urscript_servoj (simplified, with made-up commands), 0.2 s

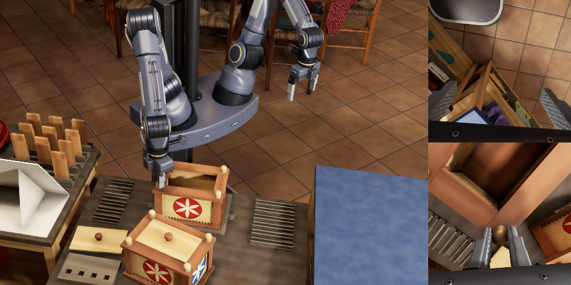R joints 4 14 -32 116 -14 42 68, 328 -407 178, 0 0 -100, 100 -7 0, 20. L joints -6 1 -1 120 -22 63 16, 332 240 282, 0 0 -100, 0 100 0, 110. Torso joints 477. Base. Camera 1396 -1118 1350, -59 52 -62, 63 77 4
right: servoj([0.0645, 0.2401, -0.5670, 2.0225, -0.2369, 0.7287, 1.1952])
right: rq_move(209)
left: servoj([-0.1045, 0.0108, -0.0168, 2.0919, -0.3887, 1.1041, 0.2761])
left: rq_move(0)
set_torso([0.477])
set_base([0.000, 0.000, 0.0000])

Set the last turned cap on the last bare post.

right: servoj([0.0728, 0.2525, -0.5657, 2.0261, -0.2306, 0.7113, 1.1880])
right: rq_move(255)
set_base([0.000, 0.000, 0.0001])
